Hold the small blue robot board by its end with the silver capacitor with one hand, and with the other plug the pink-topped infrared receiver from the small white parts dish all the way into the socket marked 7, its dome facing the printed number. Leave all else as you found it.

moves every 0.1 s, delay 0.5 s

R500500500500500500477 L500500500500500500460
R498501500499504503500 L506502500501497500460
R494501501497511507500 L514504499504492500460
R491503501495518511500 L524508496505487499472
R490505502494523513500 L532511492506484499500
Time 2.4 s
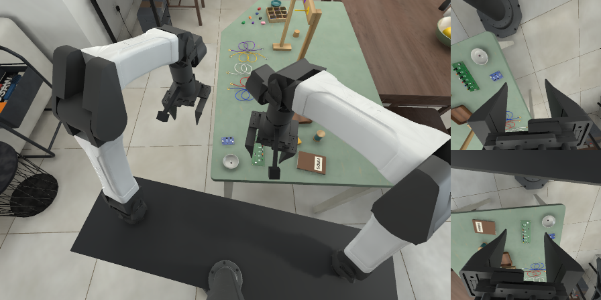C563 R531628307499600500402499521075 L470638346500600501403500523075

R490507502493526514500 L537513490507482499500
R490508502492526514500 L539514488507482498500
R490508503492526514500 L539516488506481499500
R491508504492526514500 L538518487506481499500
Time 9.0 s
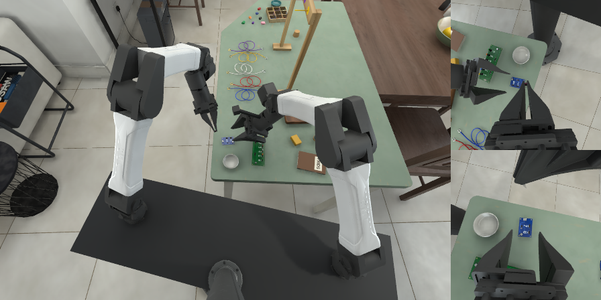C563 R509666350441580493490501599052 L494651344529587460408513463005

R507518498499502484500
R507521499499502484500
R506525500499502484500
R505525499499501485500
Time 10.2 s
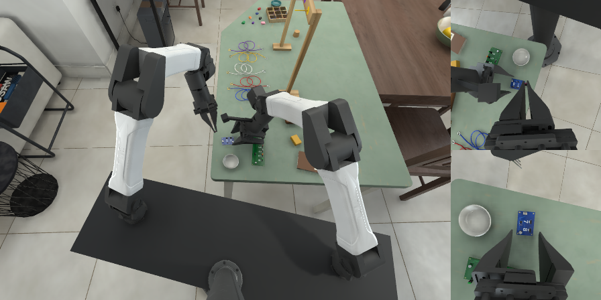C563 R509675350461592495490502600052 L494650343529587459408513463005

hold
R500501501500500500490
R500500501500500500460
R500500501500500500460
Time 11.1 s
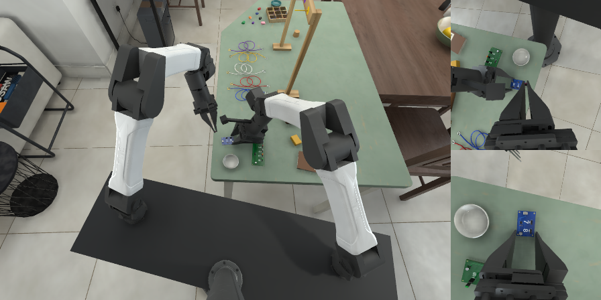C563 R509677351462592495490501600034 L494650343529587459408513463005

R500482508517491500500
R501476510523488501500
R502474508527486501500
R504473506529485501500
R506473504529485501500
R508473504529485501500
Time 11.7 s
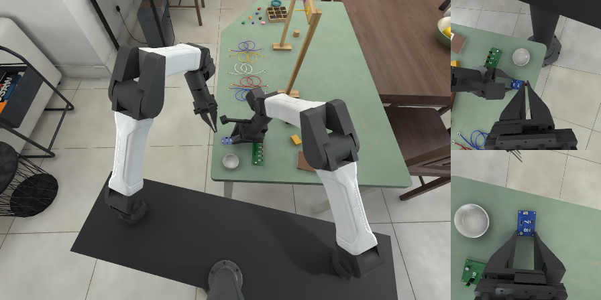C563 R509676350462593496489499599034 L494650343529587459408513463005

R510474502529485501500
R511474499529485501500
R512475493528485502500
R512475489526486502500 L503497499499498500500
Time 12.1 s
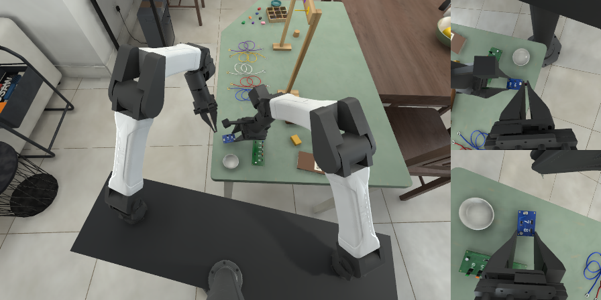C563 R511669350461592510478480596034 L494650343529587459408513463005

R511479488521488502500 L514489495497496500500
R509483489516490502500 L528480490496494500500
R506488494510494502500 L543473486496493499500
R503493496 L552473483496492498500
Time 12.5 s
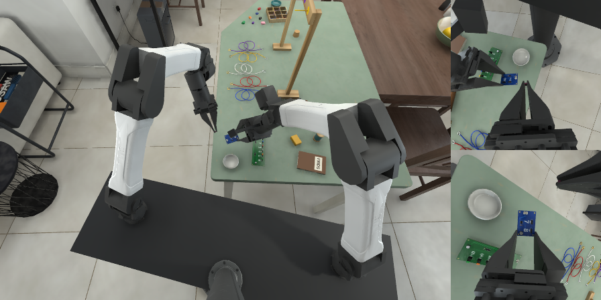C563 R515662347458587525467460585034 L494650343529587459408513463005

R500495499503498501500 L547486484496493498500
L537501487
L524507493497496499500
L514509499499497499500
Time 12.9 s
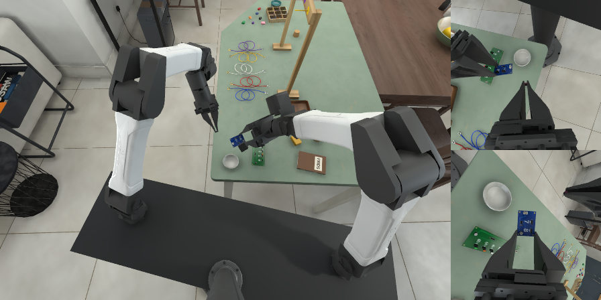C563 R519658341454582535460446574034 L498649342529586459408513462005

hold
hold
L509506501501497496500
L514510499501495494500
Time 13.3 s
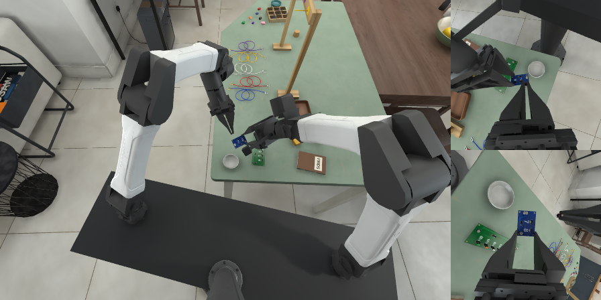C563 R520657341454581536459445573034 L511644337532585458410513459005

L514514497500495494500
L512514498500496495500
L508510502
L503507504501499497500
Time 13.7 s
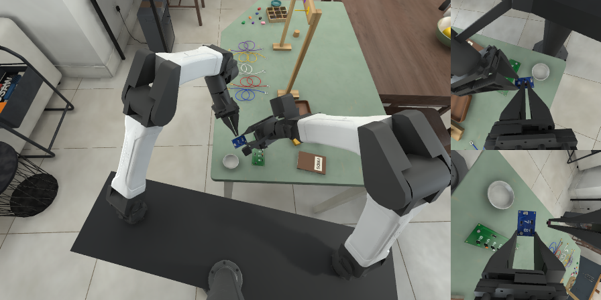C563 R520657341454581536459445573034 L513646337533585458410514458005

L501504504
hold
hold
hold
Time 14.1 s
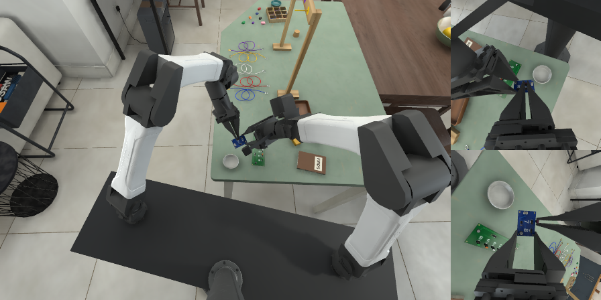C563 R520657341454581536459445573034 L515651335536583458412515455005

L500503499500500500500
L499504499499500500500
L499504499
hold
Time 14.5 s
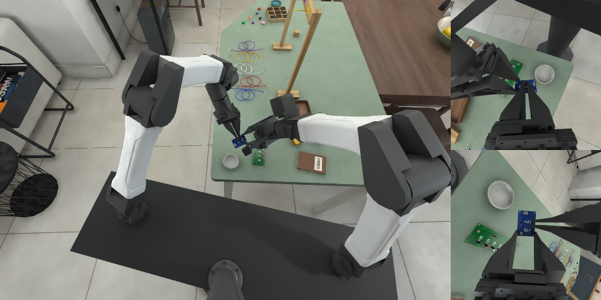C563 R520657341454581536459445572034 L515652336537583459413517454005

hold
hold
hold
L501502501501500499500
L501501502502500499500
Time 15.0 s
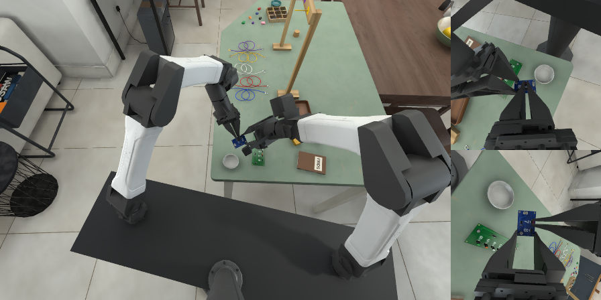C563 R520657341454581536459445572034 L515652336537583459413516454005

hold
hold
hold
hold
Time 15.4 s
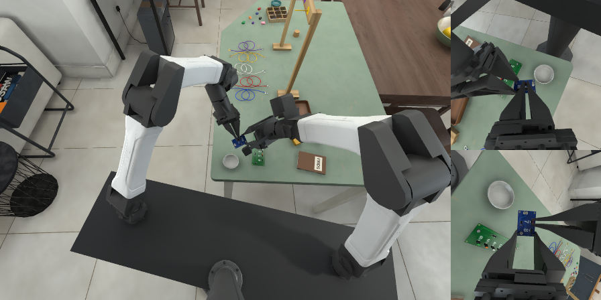C563 R520657340454581535459445572034 L515652336537583459413516454005

hold
R497494501501499502500 L498507506503500501500
R494492499501498503500 L496513510504500502500
R492489497501497505500 L493519515506500503500
R491488495500496505500 L492523517507500505500
L492523517
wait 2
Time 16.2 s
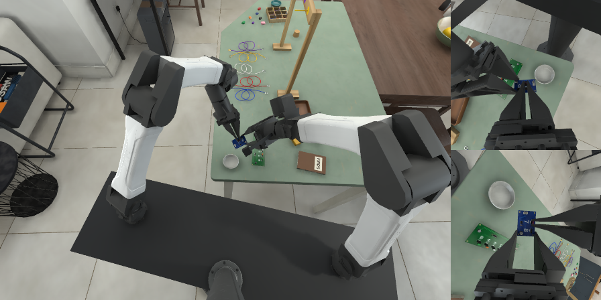C563 R520657340454581535458445572034 L515653336538583459413517454005

hold
L492517515
hold
L492516514
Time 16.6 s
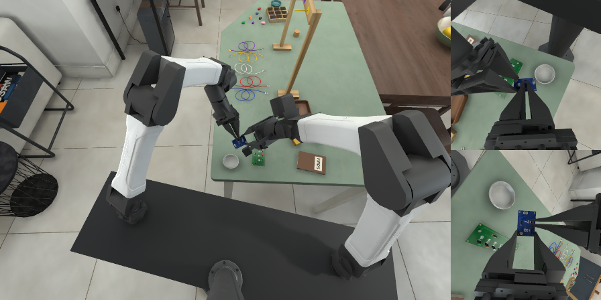C563 R519657340454581535458445572034 L514655337539582458414516452005

R495492498500498504500 L495511510507501503500
R498496499500499502500 L498506505503501501500
R500498499500499501500 L499504502502501500500
R500499500500500500500 L500502501501500500510
L499502501501500500508
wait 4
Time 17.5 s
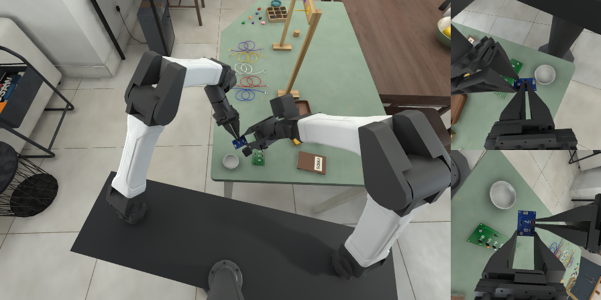C563 R520657340454582535458446572034 L515654336539581457414516452005

R500499500 L496496499500501501500
R501500500 L493490498499502501500
L489483498499503501500
R500501499499500500500 L485476498500504501500
R498506500493504499500 L475471495500504501500
R495511501486508498500 L463468493
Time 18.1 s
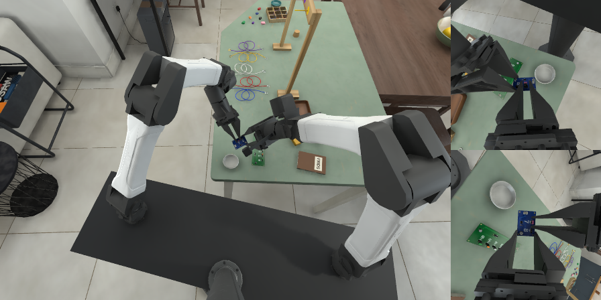C563 R520658340454582535458446572034 L514655336539581457414516452013

R492516504480513498500 L452467491499504502500
R490520505474516498500 L445469491
R488521505471518498500 L444471490
R487520505469518499500 L445473489499504501500
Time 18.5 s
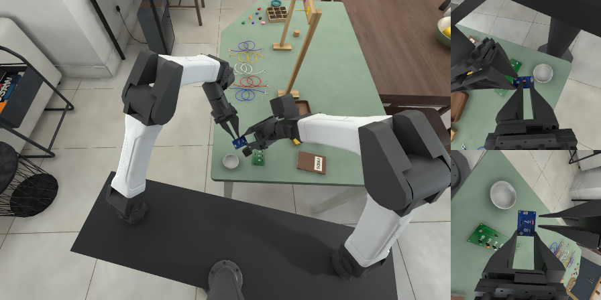C563 R520658340454582534458446573034 L512649337539582457413517453013

R486520503468519499500 L452477490499503501500
R487521501468519499500 L461482492499502500500
R490521500468519500500 L475489494
R493522500469519500500 L486494496500501500500
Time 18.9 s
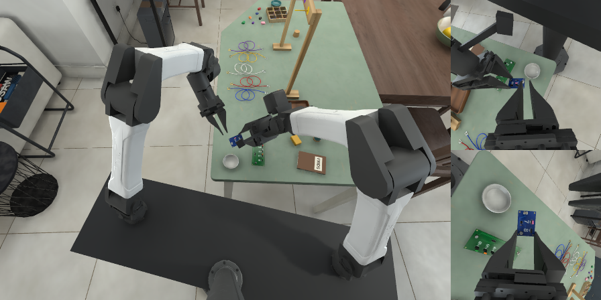C563 R516661344458587525465459584034 L498640336538582457413516453013

R496521500473516500500
R497520500479513500500 L497498498
R499518500487509501500
R500517501493505501500
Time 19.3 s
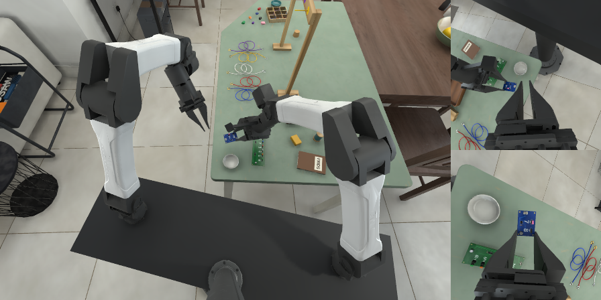C563 R511667349461591510479481596034 L486635335538582457413516453013

R499514501
R498511501499501501500
R498507501
hold
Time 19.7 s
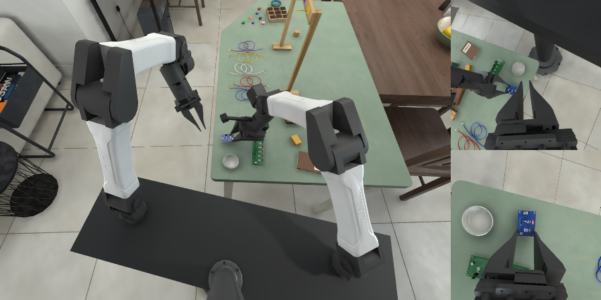C563 R510672351461592498491498600034 L485634335539582457413516453013

hold
R499502500499501501510
R499501500500500500506
R499500499500499500510
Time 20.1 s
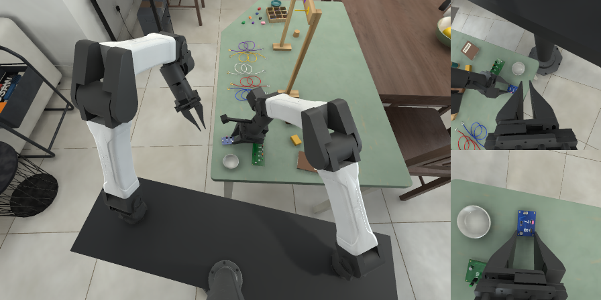C563 R510676351461592495493502600034 L485634335539582457413516453013

hold
R500498499
R502493496499499499500
R503484493497499498500
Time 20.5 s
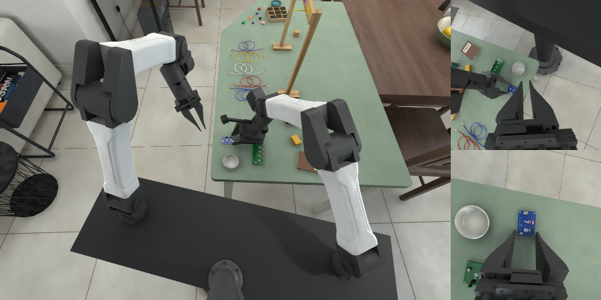C563 R510677351461592496493502600041 L485634335539582457413516453013

R503469491497500498500
R501455491497501498500
R500451490499501499500
R499456490500501499500
R500471491
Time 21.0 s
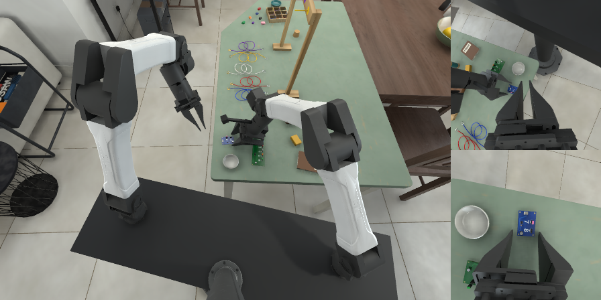C563 R510676351461592496493502600051 L485634335539582457413516453013

hold
hold
hold
hold
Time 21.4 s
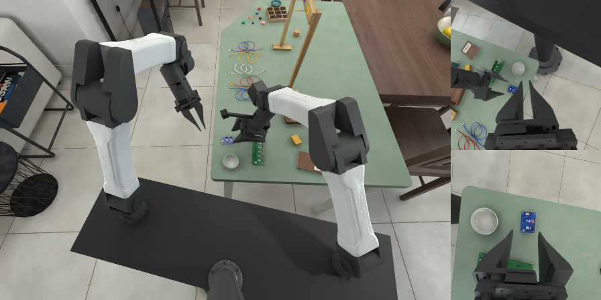C563 R509664349461592496493502600051 L485634335539582457413516453013

hold
hold
hold
hold
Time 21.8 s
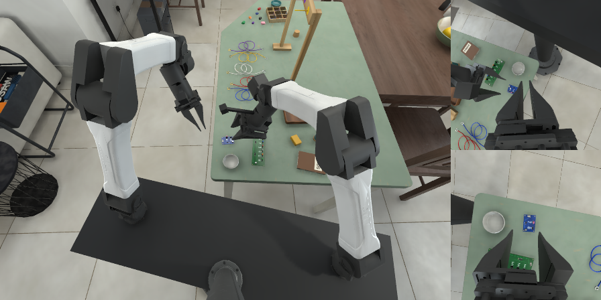C563 R509659347461592495493502600051 L485634335539582457413516453013

hold
hold
hold
hold
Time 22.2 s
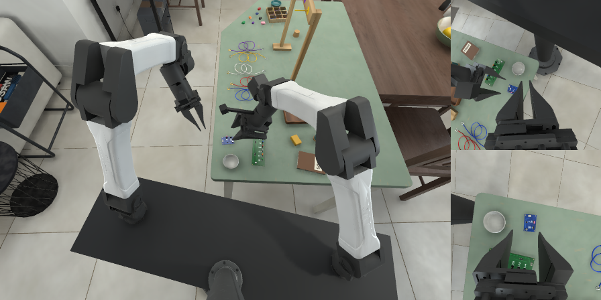C563 R509659347462592495493502600051 L485634335539582457413516453013

hold
hold
hold
hold
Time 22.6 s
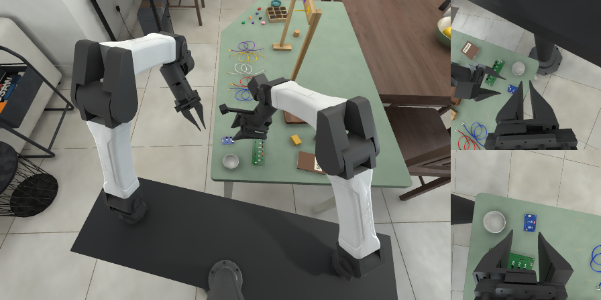C563 R509659347462592495493502600051 L485634335539582457413516453013

done
